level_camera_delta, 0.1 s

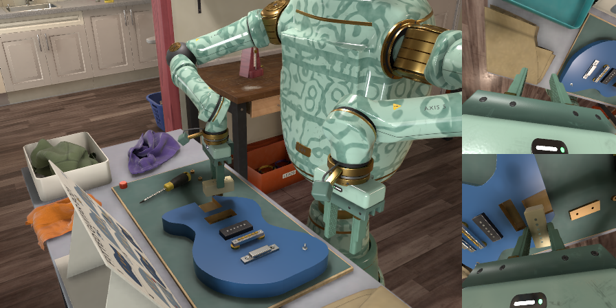R -57 605 1065, 0 100 1, -34 -1 94, 33. L 176 469 615, 0 100 0, -59 0 81, 46. Base. Camera 733, -1 44 90, 100 3 0

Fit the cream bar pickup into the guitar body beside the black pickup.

R505504455499485500490 L500500500500500500500 B500500500
